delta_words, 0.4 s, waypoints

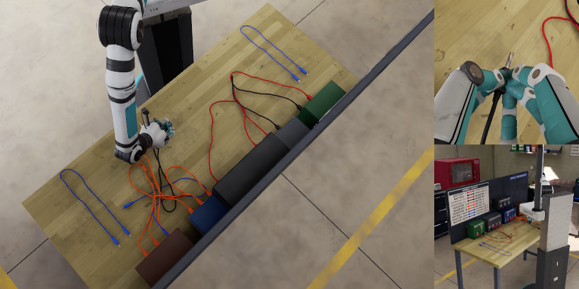R -145 1251 474, 41 68 60, 67 23 -71, 4, tips 0 -8 143, 8 -2 143, 3 7 143, -5 14 144, -12 -10 144. Base. Camera 1351, 4 95 31, 100 -4 0

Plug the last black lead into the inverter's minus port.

R right 45 up 17 near 30 tipaway 1 cw 25 tipright 1 open 5t500515489i476508480m486479480r513476481l523517481 B500500500
